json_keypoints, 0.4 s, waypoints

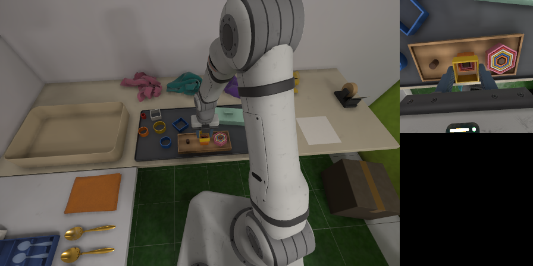R 435 221 880, 0 0 -100, 26 -97 0, 45. Camera -6 162 1559, 55 10 -83, 18 -98 0
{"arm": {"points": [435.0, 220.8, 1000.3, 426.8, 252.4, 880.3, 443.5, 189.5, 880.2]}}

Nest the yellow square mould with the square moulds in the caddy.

{"arm": {"points": [434.8, 221.2, 992.8, 427.9, 247.4, 872.8, 441.8, 194.5, 872.9]}}
